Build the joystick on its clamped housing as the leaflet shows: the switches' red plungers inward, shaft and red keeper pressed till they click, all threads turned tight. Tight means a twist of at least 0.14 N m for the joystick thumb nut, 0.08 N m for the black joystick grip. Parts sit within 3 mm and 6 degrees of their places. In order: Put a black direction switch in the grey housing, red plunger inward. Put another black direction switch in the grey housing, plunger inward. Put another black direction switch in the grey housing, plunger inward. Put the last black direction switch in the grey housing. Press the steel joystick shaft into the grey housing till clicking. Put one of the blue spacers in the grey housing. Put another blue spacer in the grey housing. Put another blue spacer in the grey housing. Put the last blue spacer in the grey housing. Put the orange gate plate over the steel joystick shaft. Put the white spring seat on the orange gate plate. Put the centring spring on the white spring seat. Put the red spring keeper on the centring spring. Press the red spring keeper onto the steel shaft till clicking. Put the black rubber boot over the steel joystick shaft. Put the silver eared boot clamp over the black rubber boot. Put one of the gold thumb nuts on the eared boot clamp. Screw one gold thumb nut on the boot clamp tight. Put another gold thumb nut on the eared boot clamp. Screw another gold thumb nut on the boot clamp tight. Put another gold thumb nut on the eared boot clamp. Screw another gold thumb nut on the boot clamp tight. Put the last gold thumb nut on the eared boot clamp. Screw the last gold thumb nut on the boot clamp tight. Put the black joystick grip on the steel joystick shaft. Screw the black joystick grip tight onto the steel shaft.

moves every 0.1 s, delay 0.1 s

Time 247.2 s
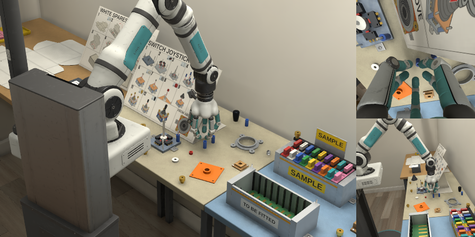C531 R525792707500600500588501452032t500476647i522493647m514520647r486519646l477493647e487644666

R500507500
R499502499500500500500
R500499499
hold
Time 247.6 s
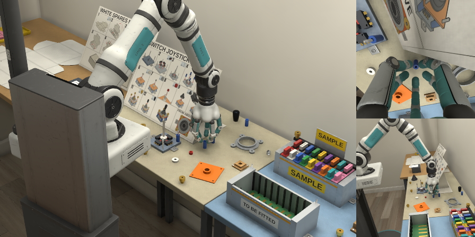C531 R526794708500600500587500451032t500476647i522493647m514520647r486519646l477493647e488646667

hold
hold
R499504501t500504500i497501500m498497500r502498500l504501500
R499509502t500502499i498501499m498498499r501498499l503500499
R499512501t500506498i493502497m496493497r504494497l507502497
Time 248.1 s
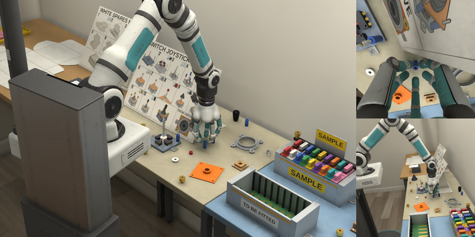C531 R525796708500600500587500452028t500479647i521493647m513518647r487518646l479493647e488647668

R499511499t500502500i498501500m499498500r501498500l502501500
R499506499t500501500i499500500m499499500r501499500l501501500
Rt500504498i495501498m497496498r503496498l505502498
Rt500500501i500500501m500500501r500500501l500500501
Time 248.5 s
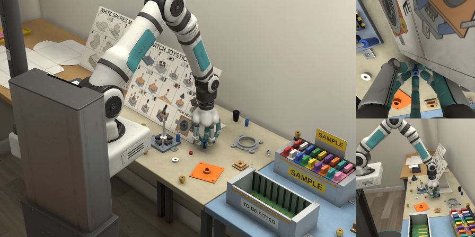C531 R525799709500600500587500452021t500481646i518494645m511515646r489515645l482495645e489649669

Rt500502499i498501499m498498499r501499499l502500499
Rt500498502i502499502m501502502r499503502l498499502
Rt500502501i498500501m499498501r501499501l502500501
Rt500503501i498501501m499497501l502501501
Rt500505500i496502500m497496500r502497500l504501500
Rt500506500i495502500m497496500r503496500l505502500
